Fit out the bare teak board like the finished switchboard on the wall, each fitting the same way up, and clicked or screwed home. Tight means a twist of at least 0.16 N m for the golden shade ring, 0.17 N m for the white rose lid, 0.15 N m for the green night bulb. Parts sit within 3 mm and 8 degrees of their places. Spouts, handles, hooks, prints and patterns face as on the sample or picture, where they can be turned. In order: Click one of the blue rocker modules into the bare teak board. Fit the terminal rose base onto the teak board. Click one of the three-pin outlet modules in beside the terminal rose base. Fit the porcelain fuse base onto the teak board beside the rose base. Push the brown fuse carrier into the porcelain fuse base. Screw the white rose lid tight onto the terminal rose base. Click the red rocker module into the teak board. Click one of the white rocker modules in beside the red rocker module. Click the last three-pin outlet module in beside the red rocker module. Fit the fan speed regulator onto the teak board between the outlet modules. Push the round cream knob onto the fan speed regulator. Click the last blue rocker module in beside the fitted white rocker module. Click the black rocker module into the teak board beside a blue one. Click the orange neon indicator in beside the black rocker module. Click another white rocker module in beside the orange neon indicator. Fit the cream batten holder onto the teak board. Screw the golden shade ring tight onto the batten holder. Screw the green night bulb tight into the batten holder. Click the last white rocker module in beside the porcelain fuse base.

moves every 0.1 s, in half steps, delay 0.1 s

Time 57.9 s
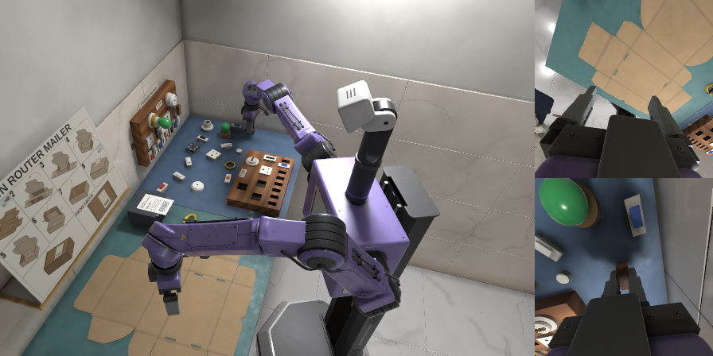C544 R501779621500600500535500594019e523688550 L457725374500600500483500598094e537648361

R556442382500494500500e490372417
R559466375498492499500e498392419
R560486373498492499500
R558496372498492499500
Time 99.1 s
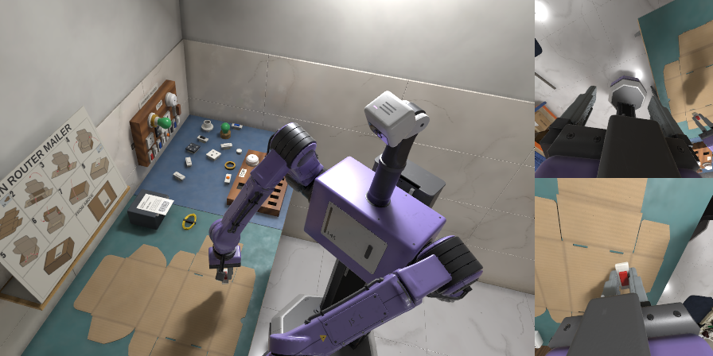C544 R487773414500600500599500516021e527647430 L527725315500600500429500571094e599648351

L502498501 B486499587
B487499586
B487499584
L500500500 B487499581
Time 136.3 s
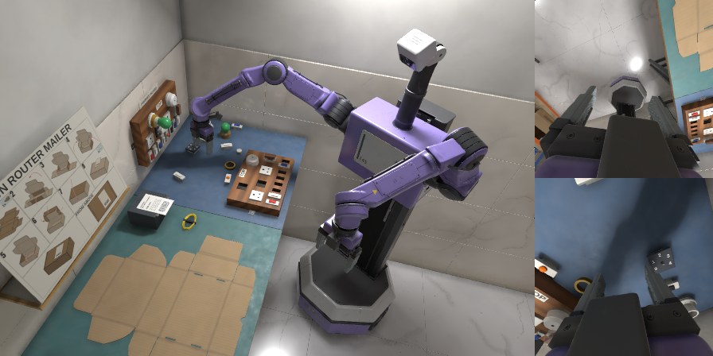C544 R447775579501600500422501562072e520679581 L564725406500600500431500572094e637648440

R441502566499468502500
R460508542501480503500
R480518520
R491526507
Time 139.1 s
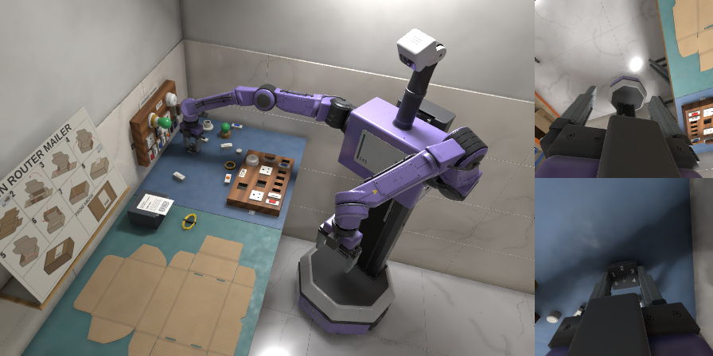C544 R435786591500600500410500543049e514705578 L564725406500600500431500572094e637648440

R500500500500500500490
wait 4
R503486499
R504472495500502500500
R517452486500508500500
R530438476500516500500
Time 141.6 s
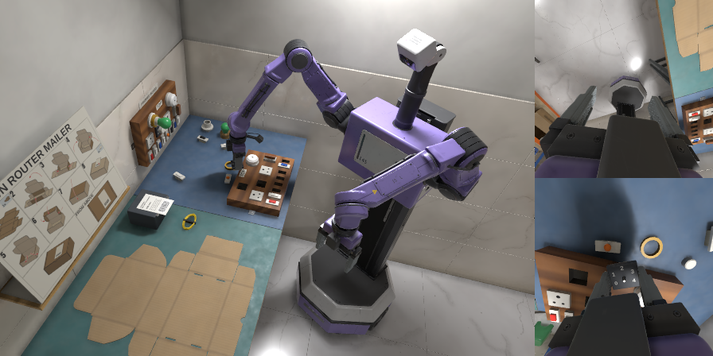C544 R490773550500600500482500598049e539649558 L564725406500600500431500572094e637648440

R600500426499550497500
R594500430501548498500
R581500439501540498500
R560502457500528500500
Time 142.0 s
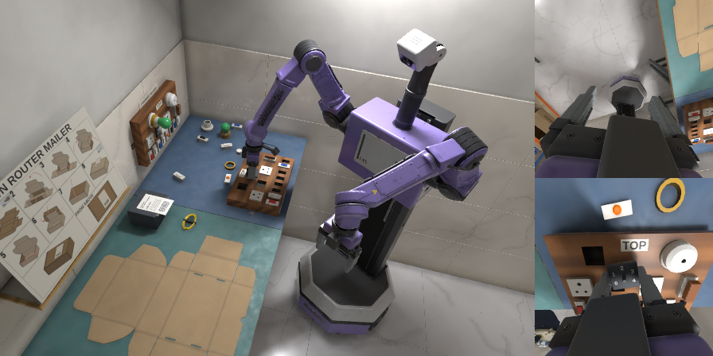C544 R506773538500600500510500599049e547645547 L564725406500600500431500572094e637648440

R538504473498518499500
R518510488
R505512493
R501512498
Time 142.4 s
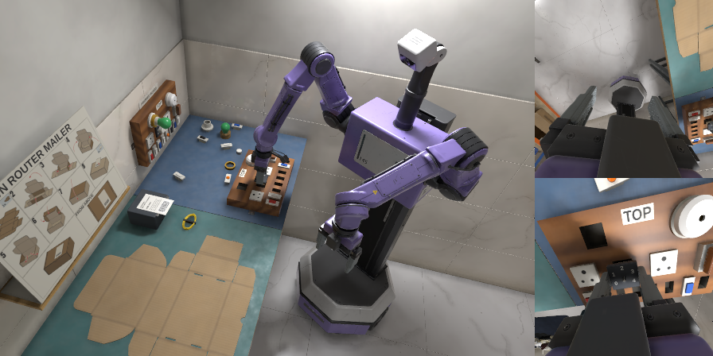C544 R514773532500600500524500597049e551644542 L564725406500600500431500572094e637648440

R501510498
hold
R500502500
hold
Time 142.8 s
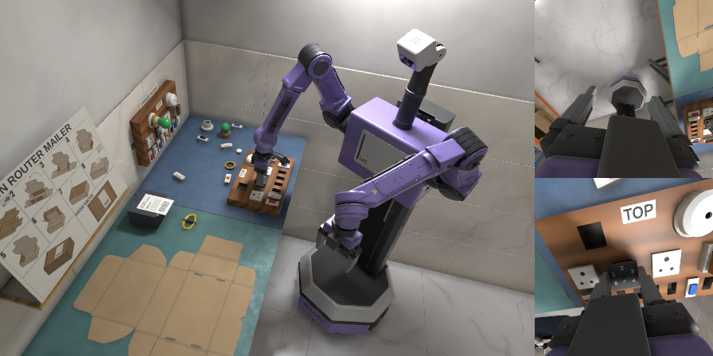C544 R514775532500600500524500597049e550645541 L564725406500600500431500572094e637648440

hold
R500502500
R502504501
R502506501
R502508501
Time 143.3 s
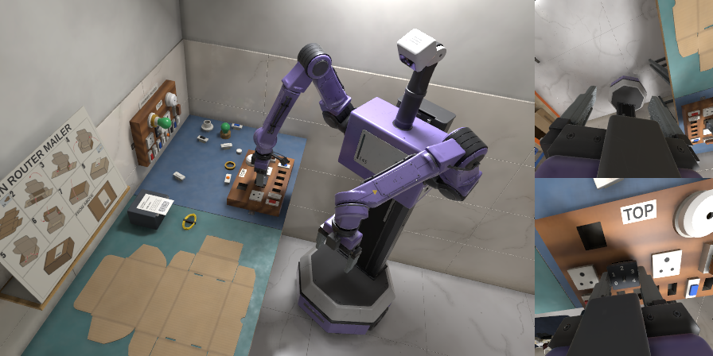C544 R514776532500600500524500597049e549645541 L564725406500600500431500572094e637648440

R500508500
R500510500
hold
hold
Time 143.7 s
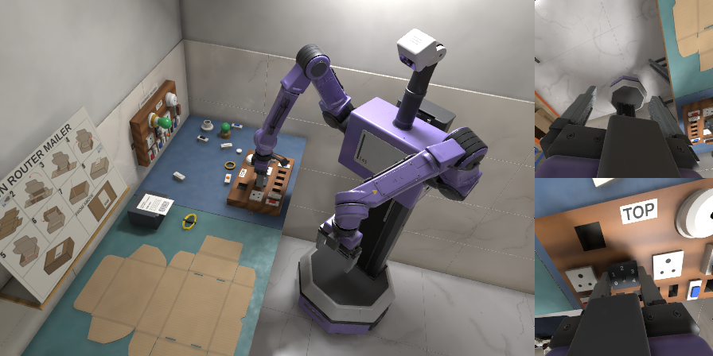C544 R514777532500600500524500597049e548646541 L564725406500600500431500572094e637648440

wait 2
R500506500
R500516500
R500522500
R500526500
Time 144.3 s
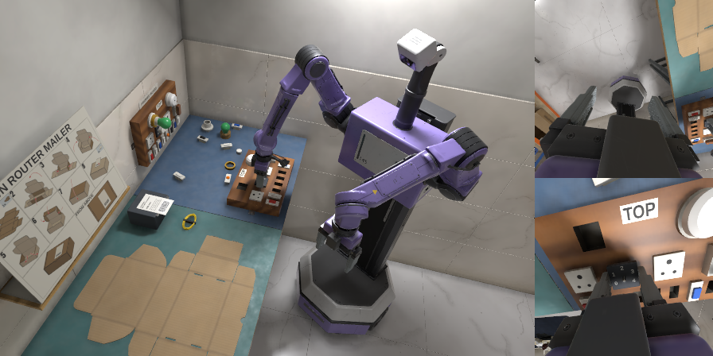C544 R514778532500600500524500597049e547646541 L564725406500600500431500572094e637648440

R500522500
R500528500
hold
hold
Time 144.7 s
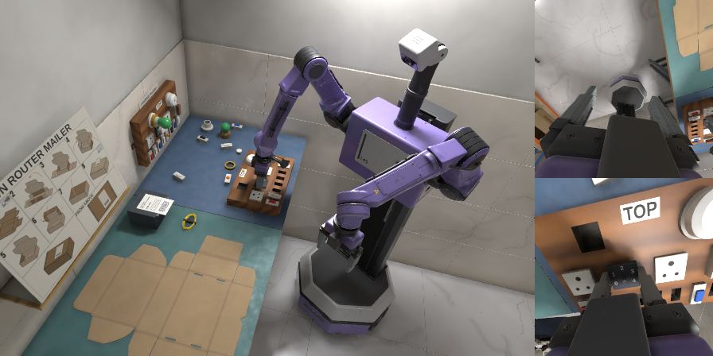C544 R514780532499600500524500597049e545648540 L564725406500600500431500572094e637648440

R500516500
R500508500
R500506500
hold
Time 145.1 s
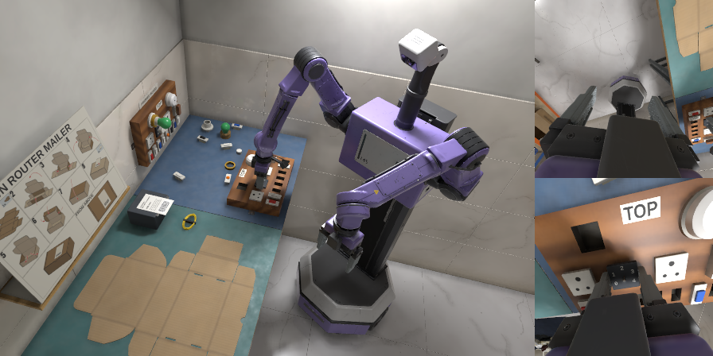C544 R515780532500600500524500597049e546648540 L564725406500600500431500572094e637648440

hold
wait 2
R500502500
R500498500
hold
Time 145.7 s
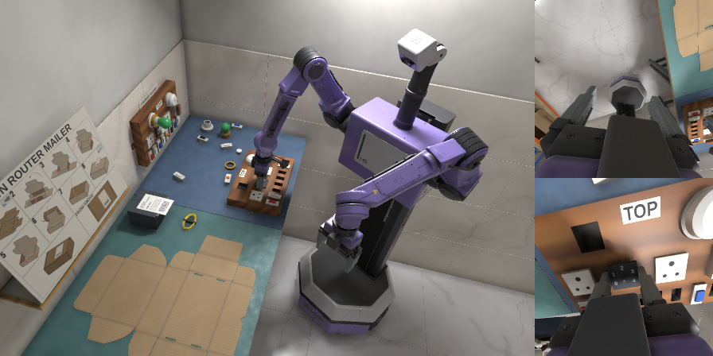C544 R515780532500600500524500597049e546647540 L564725406500600500431500572094e637648440

hold
hold
R500498500500500500510
R500498500500500500508
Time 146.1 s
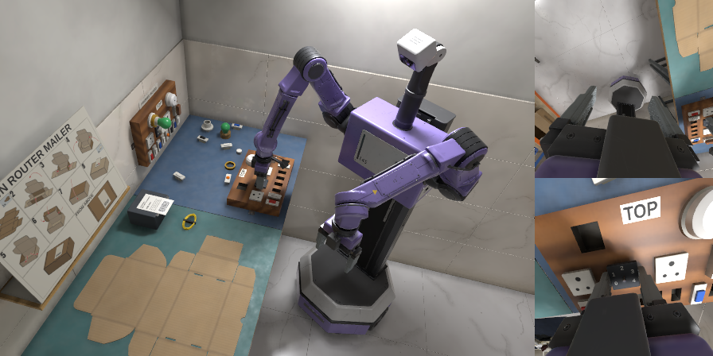C544 R515780532500600500524500597049e546647540 L564725406500600500431500572094e637648440

hold
hold
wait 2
R499486502
R497468507
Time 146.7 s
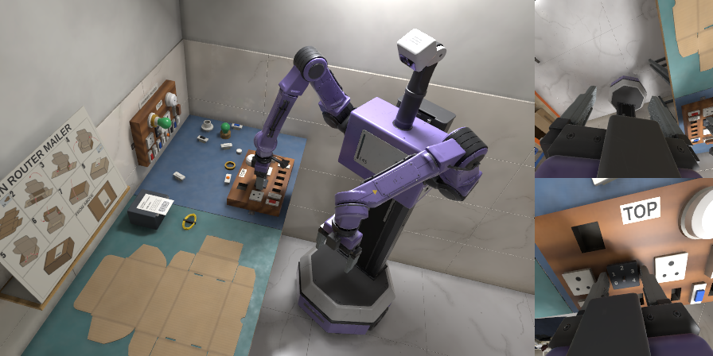C544 R514779532500600500524500597057e546647540 L564725406500600500431500572094e637648440

R488448527
R479438554501500498491
R465450585
R455470609
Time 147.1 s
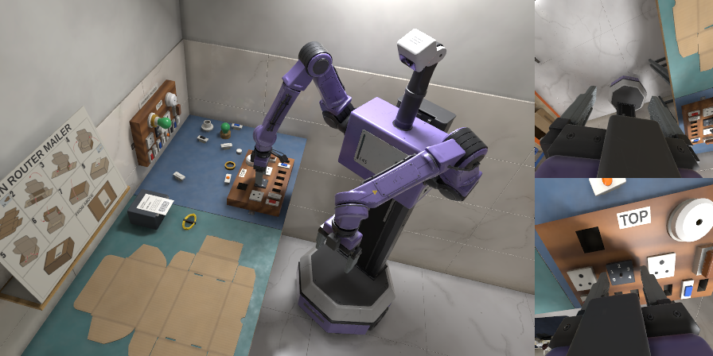C544 R513773536499600500524500597052e551643544 L564725406500600500431500572094e637648440

R446488623e476502581
R443498630e470510583
R442500632e468516582
R443502635e471520577
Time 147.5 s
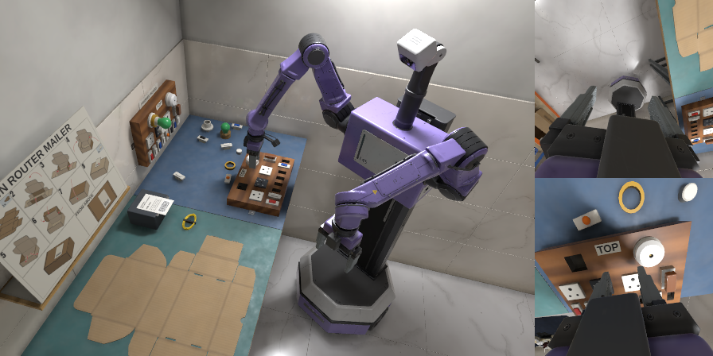C544 R505769553500600499524500597048e549642556 L564725406500600500431500572094e637648440

R443500635e470522563
R444502633e467526545
R446504625e462530527
R450510614e460532517
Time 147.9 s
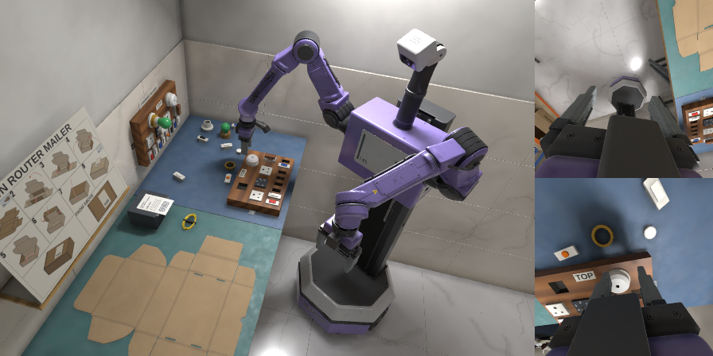C544 R496769575501600499524500597048e544646568 L564725406500600500431500572094e637648440

R463522584e461534516
R476536555e462534516
R488550527e464536517
R494558513e466536513
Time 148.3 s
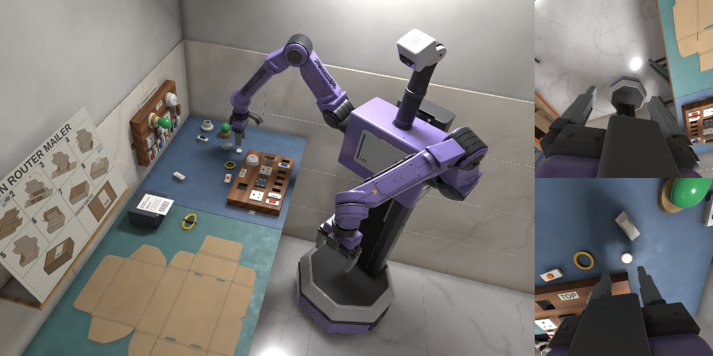C544 R489772590501600500524500597048e538651571 L564725406500600500431500572094e637648440

R498550504e474530510
R500538500e482522507
R500520500e489512504
R503510499e495506502
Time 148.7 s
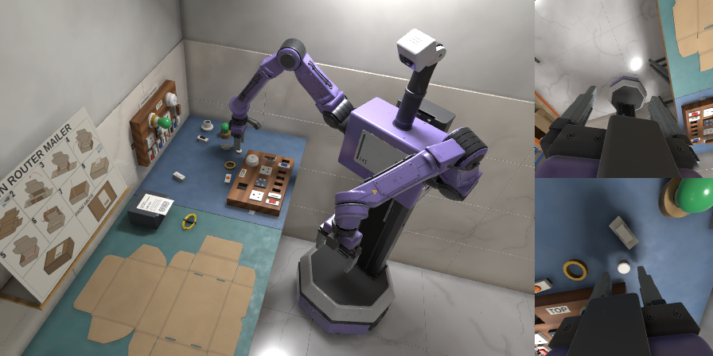C544 R488780591501600500524500597048e533656573 L564725406500600500431500572094e637648440

R500504500e497502501
hold
hold
R500500500
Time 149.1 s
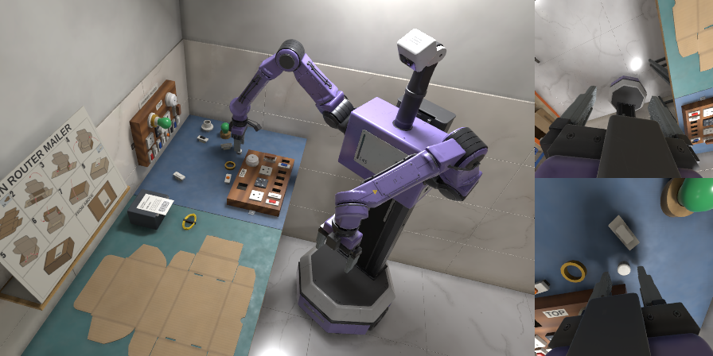C544 R488781591500600500524500597048e532657573 L564725406500600500431500572094e637648440

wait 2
R502506501
R500514500
R500528500
R500538500
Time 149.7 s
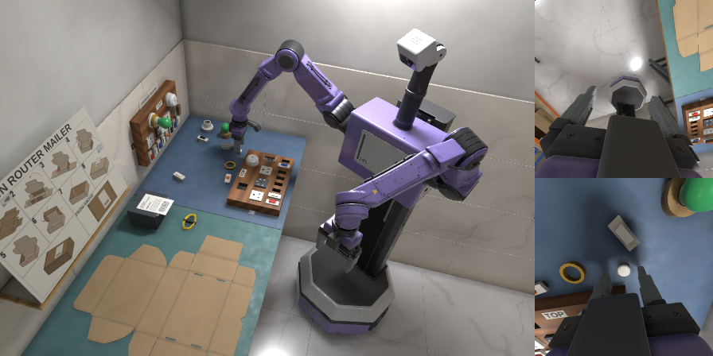C544 R488783591500600500524500597048e532658574 L564725406500600500431500572094e637648440

R503540499
R500532500499500502500
R500518500
R500508500
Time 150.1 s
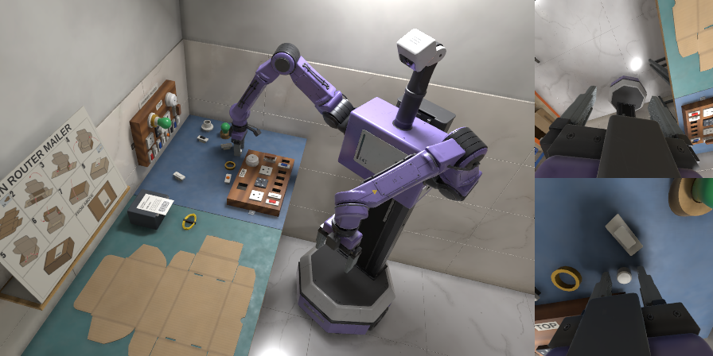C544 R488789591500600500524500597048e529661575 L564725406500600500431500572094e637648440

hold
hold
hold
R500500500500500500460
R500500500500500500460
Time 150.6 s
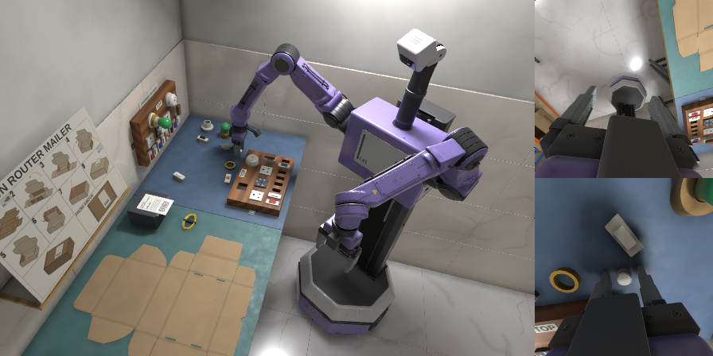C544 R488789591500600500524500597048e529662576 L564725406500600500431500572094e637648440

R500500500500500500464
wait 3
R500490500
R502478496
R507454484
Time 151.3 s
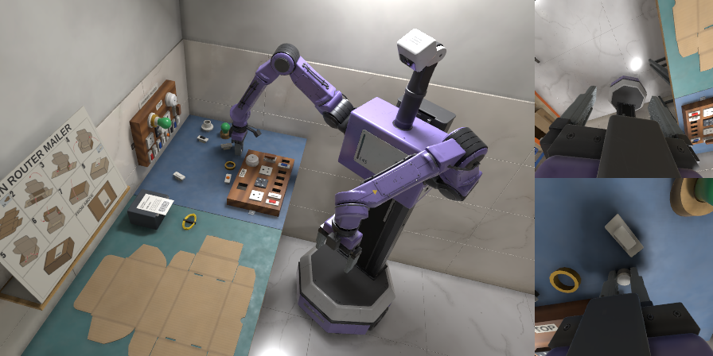C544 R488789591500600500524500597025e529662576 L564725406500600500431500572094e637648440

R516436468
R526418441
R536412422
R542414403
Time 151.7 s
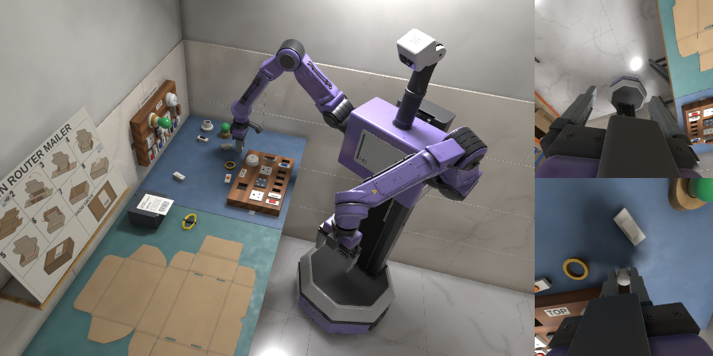C544 R490780587499600500524500597025e534655571 L564725406500600500431500572094e637648440

R547422396
R549444393
R548464390
R548482390
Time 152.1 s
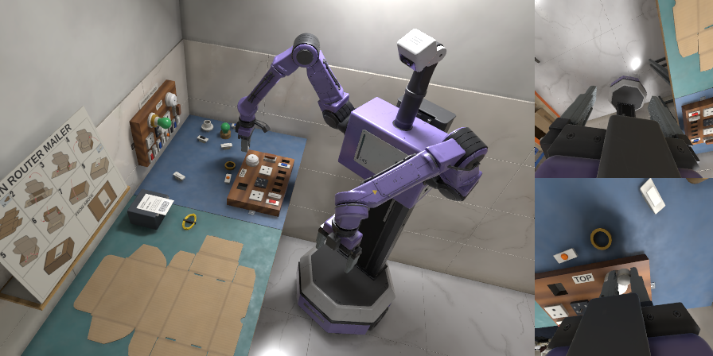C544 R497768571499600500524500597025e545645560 L564725406500600500431500572094e637648440

R548492390
R548498390
R549500388
R549502393
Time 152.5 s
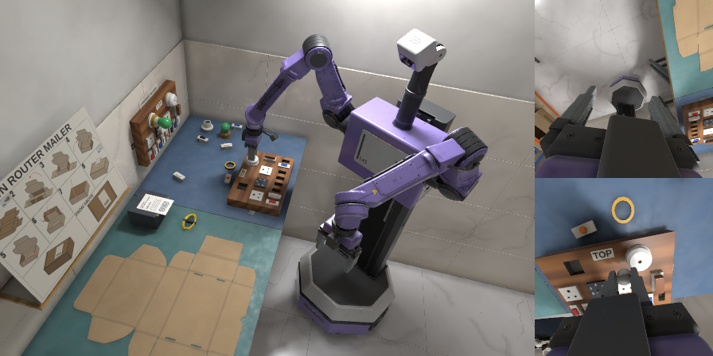C544 R505765554499600500524500597025e553641549 L564725406500600500431500572094e637648440

R547502396
R539504415
R530508432
R518516458
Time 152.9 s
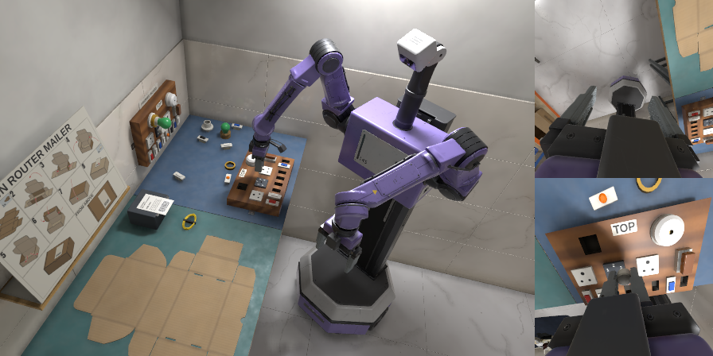C544 R512765538499600501524500597025e559641540 L564725406500600500431500572094e637648440

R508524477
R504532491
R501536498
R500530500
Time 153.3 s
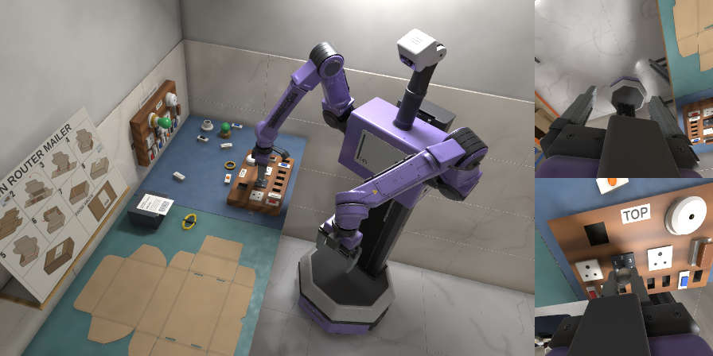C544 R514768532500600500524500597025e558642538 L564725406500600500431500572094e637648440

R500522500
hold
R500506500
hold
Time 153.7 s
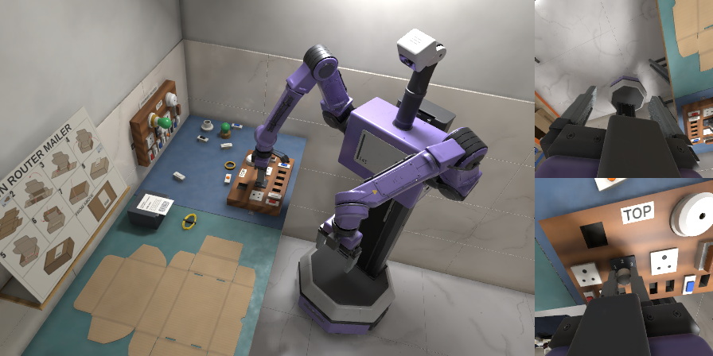C544 R514773532500600500524500597025e554644537 L564725406500600500431500572094e637648440

hold
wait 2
R500502500
R500506500
R500510500
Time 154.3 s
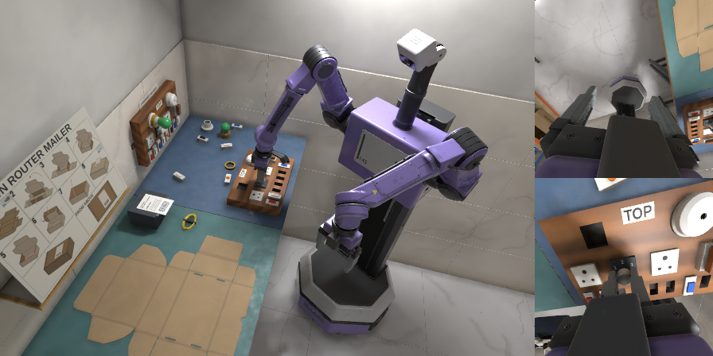C544 R514773532500600500524500597025e553644537 L564725406500600500431500572094e637648440

R500510500
R500510500
hold
R500504500
